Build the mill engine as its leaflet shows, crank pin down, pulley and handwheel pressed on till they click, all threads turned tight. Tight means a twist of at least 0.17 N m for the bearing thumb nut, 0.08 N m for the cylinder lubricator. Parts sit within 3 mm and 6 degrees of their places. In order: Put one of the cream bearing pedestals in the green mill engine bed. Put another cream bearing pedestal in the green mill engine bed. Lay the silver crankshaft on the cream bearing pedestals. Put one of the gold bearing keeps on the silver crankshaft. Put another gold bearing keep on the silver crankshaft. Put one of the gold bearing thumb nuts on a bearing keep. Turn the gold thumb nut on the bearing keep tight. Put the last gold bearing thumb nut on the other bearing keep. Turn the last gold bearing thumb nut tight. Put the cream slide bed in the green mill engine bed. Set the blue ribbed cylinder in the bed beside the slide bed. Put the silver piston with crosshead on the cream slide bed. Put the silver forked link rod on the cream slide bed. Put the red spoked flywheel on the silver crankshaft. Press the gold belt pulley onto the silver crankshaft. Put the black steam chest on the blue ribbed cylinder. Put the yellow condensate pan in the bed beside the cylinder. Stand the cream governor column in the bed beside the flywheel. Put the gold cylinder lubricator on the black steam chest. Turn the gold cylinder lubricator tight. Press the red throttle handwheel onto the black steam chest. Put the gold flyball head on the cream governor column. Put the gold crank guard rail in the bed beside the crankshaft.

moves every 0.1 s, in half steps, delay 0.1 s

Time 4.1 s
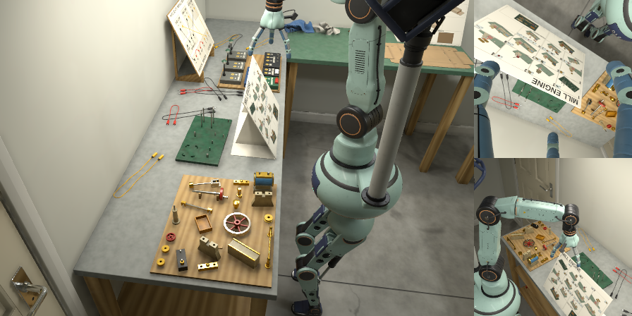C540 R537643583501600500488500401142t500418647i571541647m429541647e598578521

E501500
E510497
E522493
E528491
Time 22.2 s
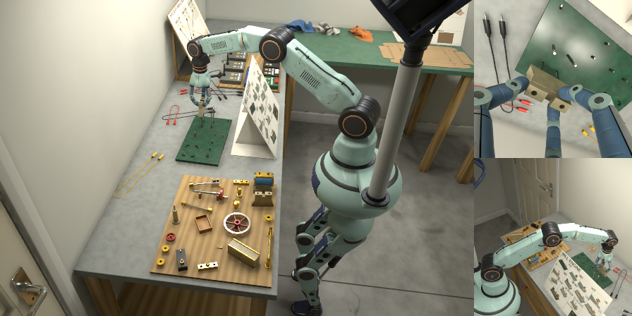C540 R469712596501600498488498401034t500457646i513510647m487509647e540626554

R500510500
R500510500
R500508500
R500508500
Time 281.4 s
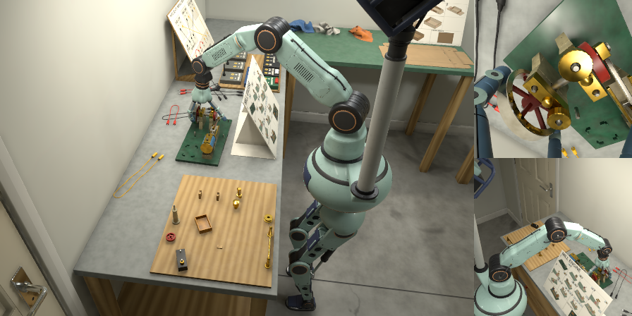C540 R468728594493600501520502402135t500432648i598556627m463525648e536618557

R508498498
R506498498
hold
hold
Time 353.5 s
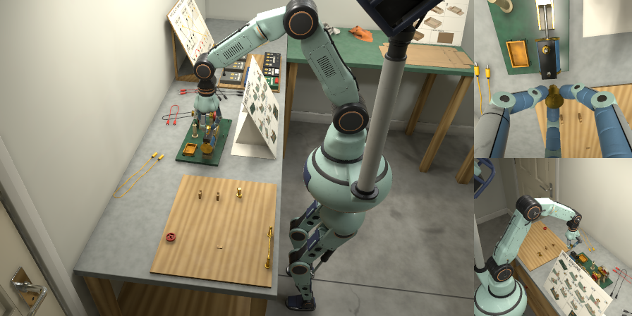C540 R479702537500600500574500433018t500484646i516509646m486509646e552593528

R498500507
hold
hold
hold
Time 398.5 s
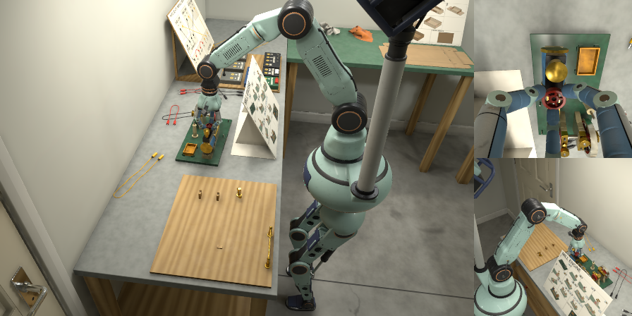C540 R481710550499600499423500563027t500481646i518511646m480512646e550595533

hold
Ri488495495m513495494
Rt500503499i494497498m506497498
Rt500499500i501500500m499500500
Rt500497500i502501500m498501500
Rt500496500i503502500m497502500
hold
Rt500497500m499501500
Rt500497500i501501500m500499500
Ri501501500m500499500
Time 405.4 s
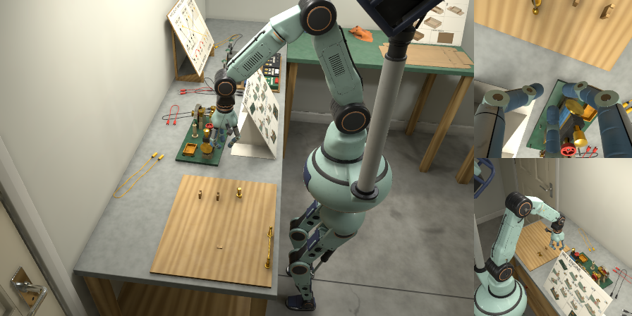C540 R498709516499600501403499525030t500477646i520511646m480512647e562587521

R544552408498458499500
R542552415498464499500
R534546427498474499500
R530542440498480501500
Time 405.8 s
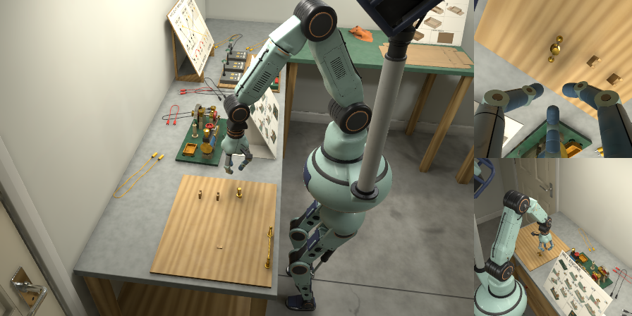C540 R508720497500600501400500496030t500477646i520511646m480512647e560588513

R522534457498486501500
R515526471500492500500
R506514484
hold
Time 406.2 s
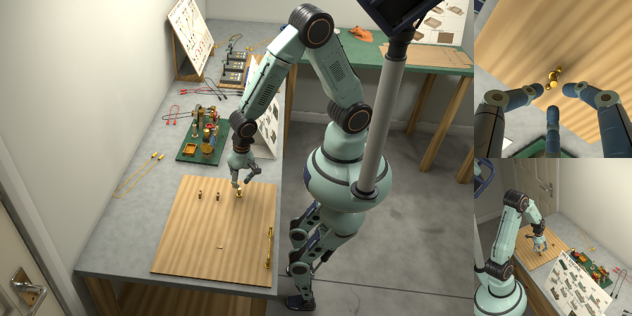C540 R512727488500600501401500487030t500477646i520511646m480512647e557591507

hold
hold
R500512500498498499500
R500526500
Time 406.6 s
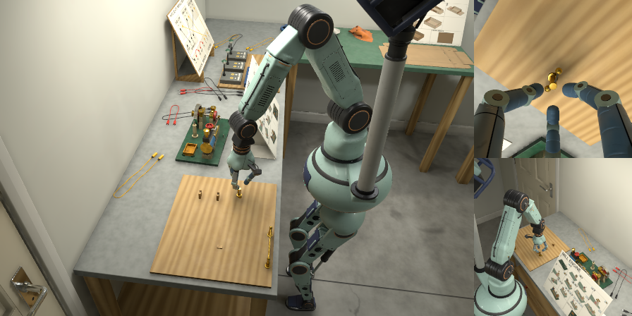C540 R512727488500600500401500487030t500477646i520511646m480512647e556591506

R500534500
R500536500
R501530502
R501522502
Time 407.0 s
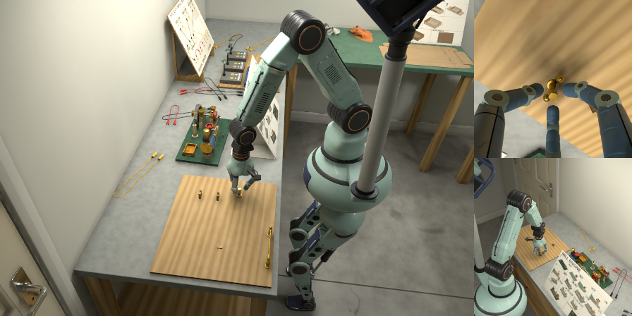C540 R512734488500600500401500486030t500477646i520511646m480512647e551595505

R500512500
hold
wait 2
Rt500504500i496498500m505497499
Rm505497499
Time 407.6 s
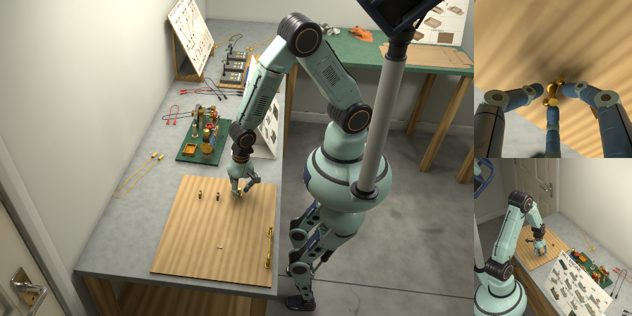C540 R512737488500600500401500486030t500477646i520511646m480512647e549597504

Rt500504500i496498500m504497500
Rt500504500i496498500m504498500
Rt500504500i496498500m504498500
Rt500504500i496498500m504498500
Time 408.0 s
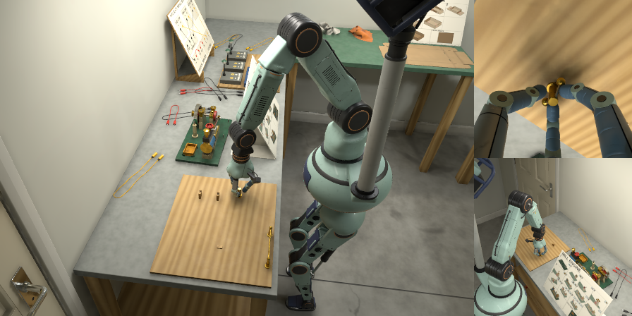C540 R512737488500600500401500486020t500482646i515509646m485509646e549597504

Rt500504500i496497500m504498500
Rt500504500i496497500m504498500
Rt500499500i495497500m500499500
Rt500502499i498498499m501498499
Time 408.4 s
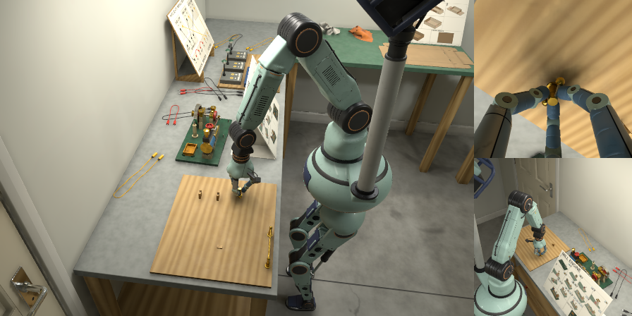C540 R512737488500600500401500486012t500486647i512507647m489507647e549597504

Rt500506497i494496496m505496497
Rt500508497i493495495m508495496
hold
Rt500508497i494494496
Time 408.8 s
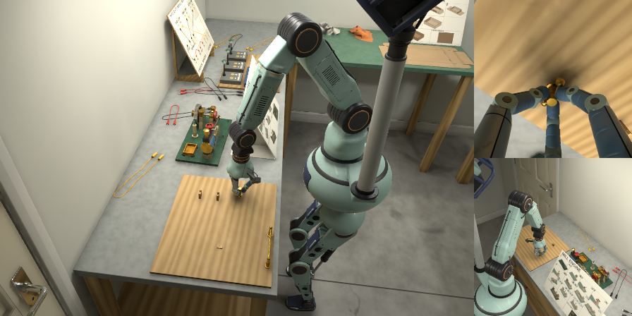C540 R512737488500600500401500486009t500486647i510507646m491506646e549597504

hold
hold
R499480502t500508496i493494495m507495496
R496458507i493493495
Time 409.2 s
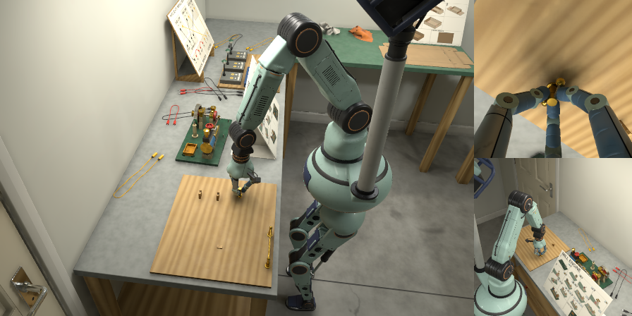C540 R512737488500600500401500486009t500486647i510507646m491506646e549597504

R491440519500502500500
R482428534500504500500m507494496
R472418551500506500500t500509495i492493495m507494495
R464416567499508498500t500510495i491492494m508494495
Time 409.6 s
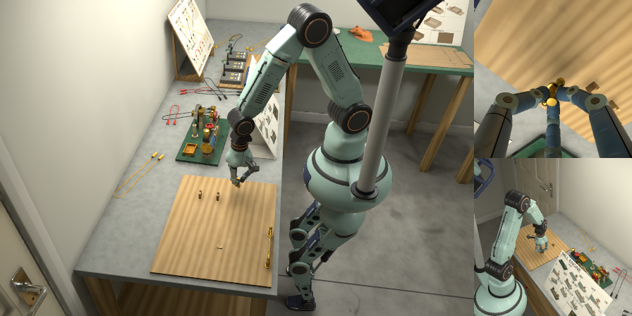C540 R510724492500600499401500488008t500486647i510507646m491506646e557590509

R455418582502510499500
R449424590502510499500
R444436595502510499500
R442446602502510499500
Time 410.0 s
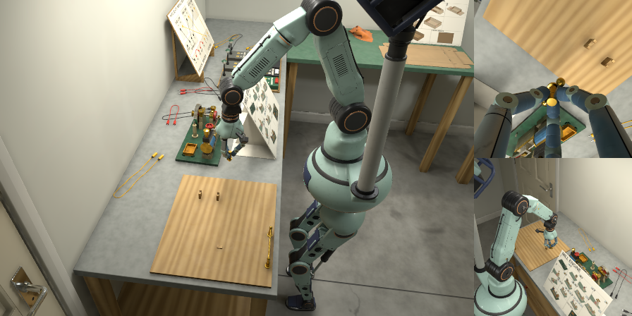C540 R500707509500600499400500494008t500487646i510506646m491506646e565586518

R441456607502512499500
R440464609502512499500
R438472611502512501500
R436482612502512501500
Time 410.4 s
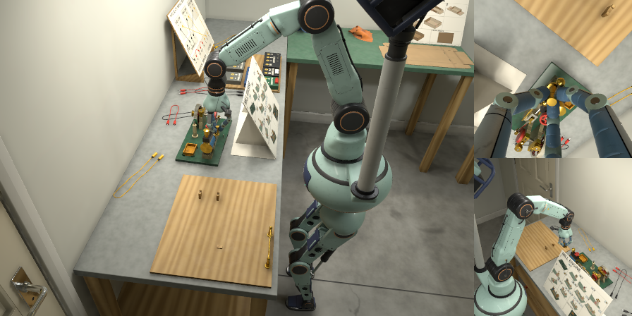C540 R487696531500600499400500503008t500487646i510506646m491506646e561587525

R436498612502510499500
R438510609502510499500i492491494m507493495
R442526602502510501500
R446542595502508501500
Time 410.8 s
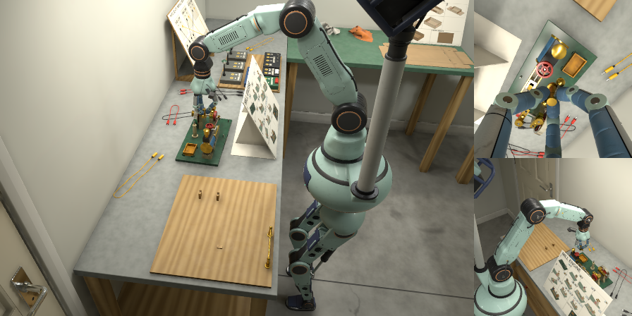C540 R474695556501600499401501511008t500486646i510506646m491505646e550596535

R458554575502506501500
R470558551502504501500
R481552532502502501500
R489540520502502501500
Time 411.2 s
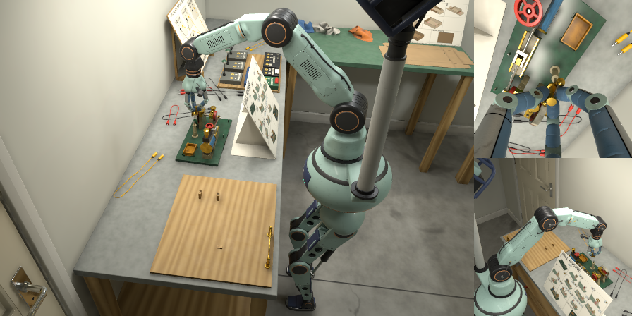C540 R464705572501600500401501516008t500486647i510506646m491505646e539608544

R494520508
R498508501
hold
hold
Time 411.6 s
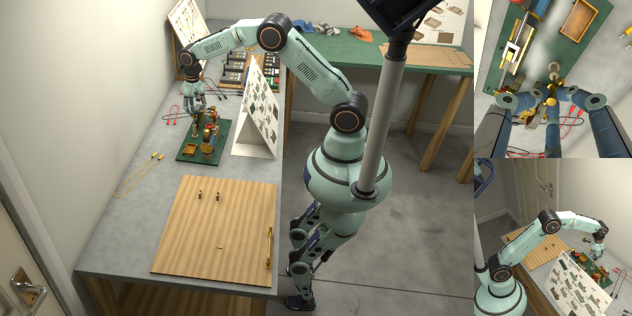C540 R463711575500600501401500517008t500486647i510506646m491505646e536611546

Ri493492495m506494496
R498502499499498498500
R498504499499498496500
R498506499498498494500
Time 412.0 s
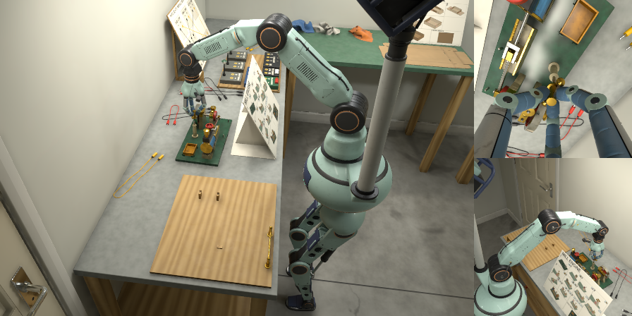C540 R463711575501600500401501516008t500486647i510506646m491505646e536612546

R498506499498496494500
R498506499498496494500
R498506499498496494500
R498502499499498496500
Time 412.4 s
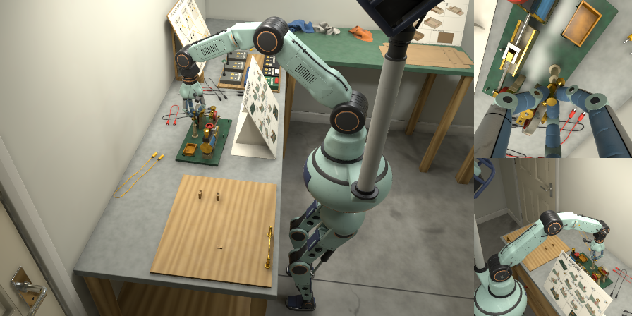C540 R462712574506600499401506513008t500486647i510506646m491505646e534615546

hold
R500504500
R500508500
R500510500
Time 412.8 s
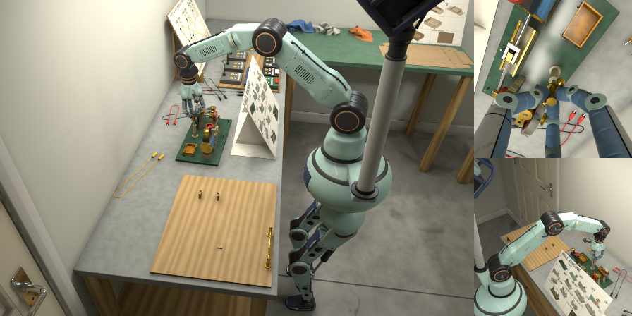C540 R462713574507600499401507513008t500486647i510506646m491505646e533616547

R500510500
R500510500t500511494i493491495m505494496
R500508500
R500508500
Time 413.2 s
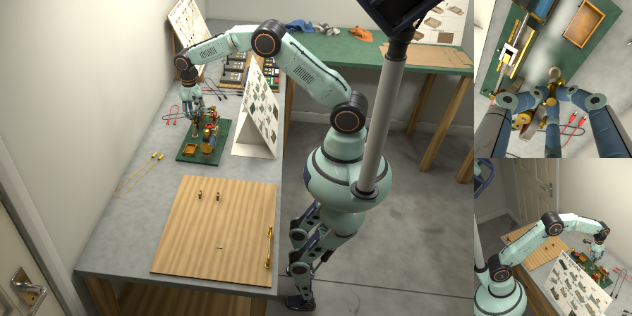C540 R462715574507600499401507513008t500486646i510506646m491505646e532617547

R500510500
R500510500
R500510500
R500510500
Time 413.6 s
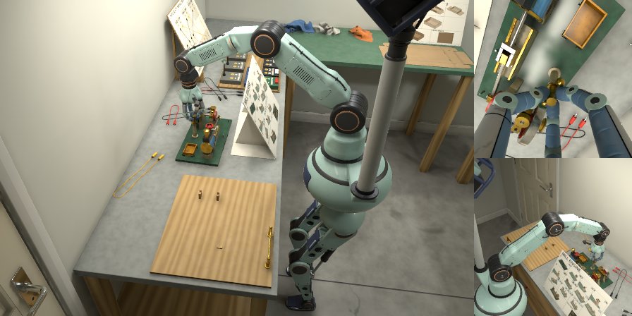C540 R462717574507600499401507513008t500486646i510506646m491505646e532618547

R500510500
R500510500
R500508500m504493497
R500504500
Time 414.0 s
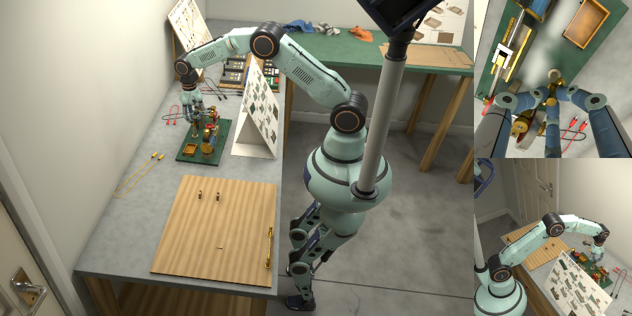C540 R462720574507600499401507513008t500486646i510506646m491505646e531619547

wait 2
Rt500506498i497496498m502497499
Rt500501500i500499500m501500500
Rt500498500i502501500m498501500
Rt500497500i503501500m497501500
Rt500498499
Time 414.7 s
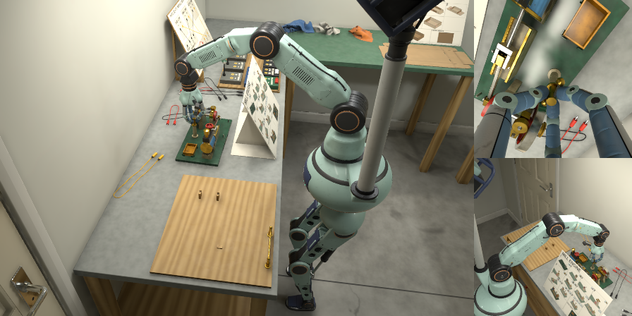C540 R462720574507600499401507513011t500485647i511507647m490506646e531619547

Rm498501500
hold
Rt500501500
R500494500
R500482500
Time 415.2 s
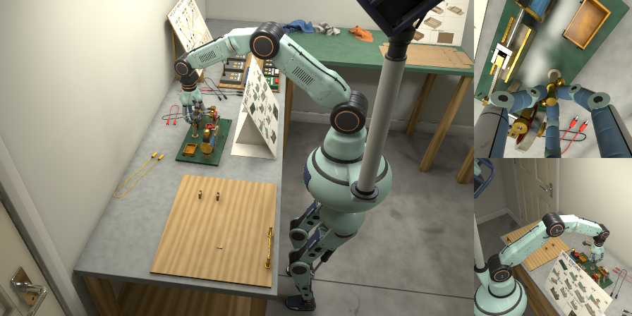C540 R462720574507600499401507513015t500483646i513507646m487507646e531619547

R500470500
R502464499
R502470499i501501500m499501500
Rt500499500m498501500
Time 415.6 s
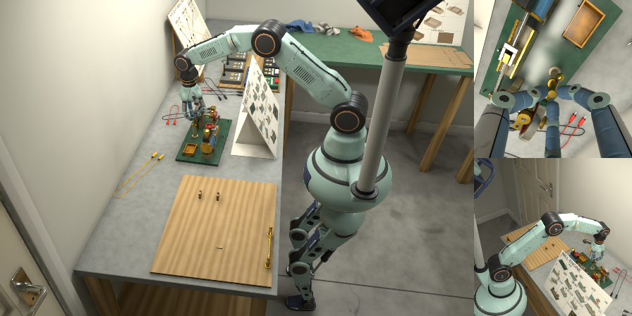C540 R462713574506600499401507513015t500484646i513507646m487507646e533616547

Ri501501500
Ri501501500
hold
R503492495t500496500i504502500m496502500
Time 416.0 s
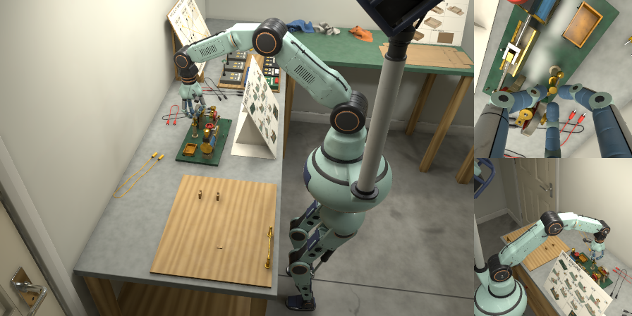C540 R462713574507600499401507513018t500483646i515508646m485508646e533616547

R507476486
R515464469
R523458453
R532460434
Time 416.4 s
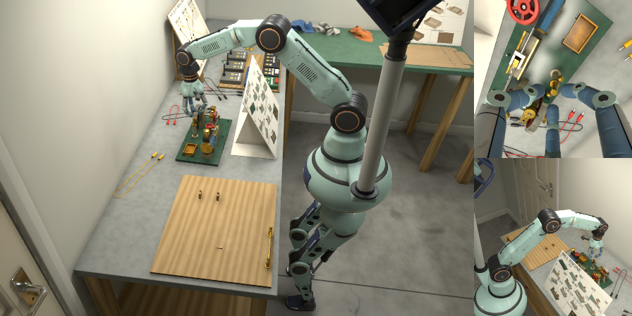C540 R465706568506600499401506513026t500479646i518510646m482510646e537609543

R540464417500500500500
R547472403
R552482393498500501500
R554492391
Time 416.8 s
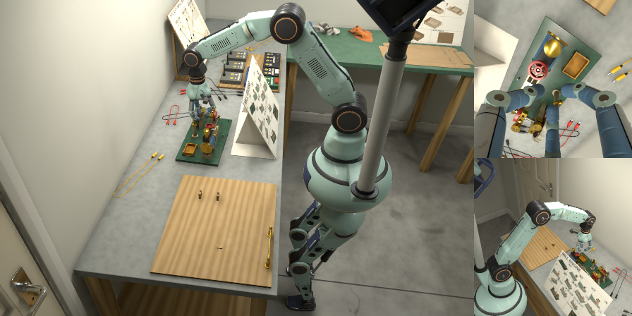C540 R475700548505600500401505513026t500479646i518510646m482510646e548597532

R554500391500500500500
R554506391500500500500
R553510389498500501500
R553514389498500501500
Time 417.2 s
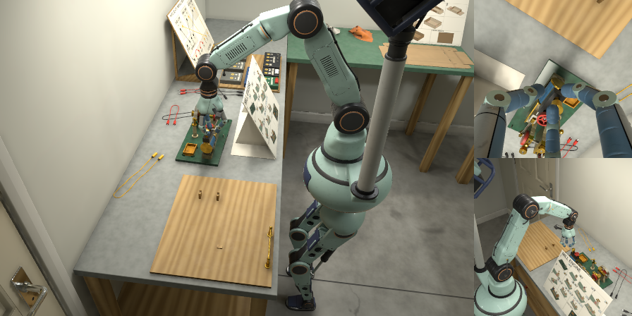C540 R486700527505600500401505513026t500479646i518510646m482510646e555591525

R552516391498500501500
R552518391499500502500
R552520393
R552522391
